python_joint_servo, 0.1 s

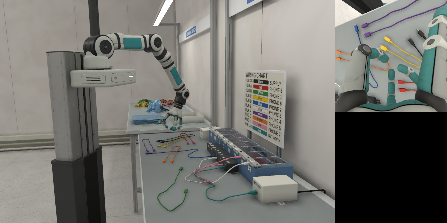R joints -62 78 68 8 58 11, 277 468 956, -30 -30 -91, 64 64 -42, 30, tips 0 -23 133, 111 -36 131, 14 19 133, -13 18 133, -110 -35 132. Torso joints 994. Base. Camera 770 -1275 1366, -27 95 -16, 96 27 -3
arm.servo_j([-1.076, 1.360, 1.183, 0.142, 1.021, 0.196])
arm.gripper.move(0.030)
arm.move_thumb(0.000, -0.023, 0.133)
arm.move_index(0.111, -0.036, 0.131)
arm.move_middle(0.014, 0.019, 0.133)
arm.move_ring(-0.013, 0.018, 0.133)
arm.move_little(-0.110, -0.035, 0.132)
torso.move(0.994)
base.move(0.000, 0.000, 0.000)

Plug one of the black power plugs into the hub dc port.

arm.servo_j([-1.151, 1.468, 1.016, 0.136, 1.067, 0.206])
arm.move_index(0.114, -0.037, 0.128)
arm.move_middle(0.013, 0.018, 0.133)
arm.move_ring(-0.013, 0.019, 0.133)
arm.move_little(-0.114, -0.037, 0.128)
